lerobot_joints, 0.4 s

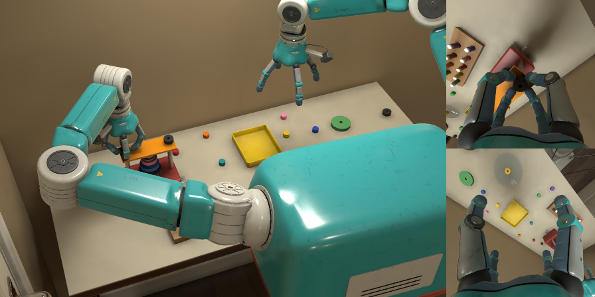R joints 143 24 -118 80 -27 71 146, 419 12 305, 0 0 -100, 0 100 0, 126, tips 0 -73 123, 72 0 123, 0 72 123, -72 0 123. L joints 70 86 -61 102 -81 90 124, 441 424 172, 0 -1 -100, -2 100 -1, 27, tips 0 20 123, 20 0 123, 0 -20 122, -20 0 122. Torso joints 409. Base. Camera -634 479 1230, 68 -19 -71, -28 -96 0
{"right_j1.pos": 142.8, "right_j2.pos": 24.3, "right_j3.pos": -118.3, "right_j4.pos": 79.8, "right_j5.pos": -27.5, "right_j6.pos": 71.3, "right_j7.pos": 145.8, "right_grip.pos": 100, "right_thumb_x.pos": 0.0, "right_thumb_y.pos": -72.6, "right_thumb_z.pos": 123.2, "right_index_x.pos": 72.4, "right_index_y.pos": 0.0, "right_index_z.pos": 123.3, "right_middle_x.pos": 0.0, "right_middle_y.pos": 72.4, "right_middle_z.pos": 123.3, "right_ring_x.pos": -72.4, "right_ring_y.pos": 0.0, "right_ring_z.pos": 123.3, "left_j1.pos": 69.6, "left_j2.pos": 85.8, "left_j3.pos": -61.5, "left_j4.pos": 102.3, "left_j5.pos": -81.4, "left_j6.pos": 89.6, "left_j7.pos": 123.9, "left_grip.pos": 21, "left_thumb_x.pos": 0.0, "left_thumb_y.pos": 19.8, "left_thumb_z.pos": 122.8, "left_index_x.pos": 19.9, "left_index_y.pos": 0.0, "left_index_z.pos": 122.9, "left_middle_x.pos": 0.0, "left_middle_y.pos": -20.4, "left_middle_z.pos": 122.2, "left_ring_x.pos": -19.6, "left_ring_y.pos": 0.0, "left_ring_z.pos": 122.4, "t1.pos": 409.0, "forward.pos": 0.0, "left.pos": 0.0, "turn_left.pos": 0.0}

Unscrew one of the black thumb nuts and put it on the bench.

{"right_j1.pos": 142.9, "right_j2.pos": 24.3, "right_j3.pos": -118.3, "right_j4.pos": 79.7, "right_j5.pos": -27.5, "right_j6.pos": 71.4, "right_j7.pos": 145.8, "right_grip.pos": 100, "right_thumb_x.pos": 0.0, "right_thumb_y.pos": -72.5, "right_thumb_z.pos": 123.2, "right_index_x.pos": 72.3, "right_index_y.pos": 0.0, "right_index_z.pos": 123.3, "right_middle_x.pos": 0.0, "right_middle_y.pos": 72.3, "right_middle_z.pos": 123.3, "right_ring_x.pos": -72.3, "right_ring_y.pos": 0.0, "right_ring_z.pos": 123.3, "left_j1.pos": 67.7, "left_j2.pos": 85.4, "left_j3.pos": -58.7, "left_j4.pos": 102.3, "left_j5.pos": -82.0, "left_j6.pos": 90.7, "left_j7.pos": 69.7, "left_grip.pos": 25, "left_thumb_x.pos": 0.0, "left_thumb_y.pos": 22.3, "left_thumb_z.pos": 123.0, "left_index_x.pos": 22.6, "left_index_y.pos": 0.0, "left_index_z.pos": 123.4, "left_middle_x.pos": 0.0, "left_middle_y.pos": -22.4, "left_middle_z.pos": 122.7, "left_ring_x.pos": -22.4, "left_ring_y.pos": 0.0, "left_ring_z.pos": 123.5, "t1.pos": 409.0, "forward.pos": 0.1, "left.pos": 0.0, "turn_left.pos": 0.0}
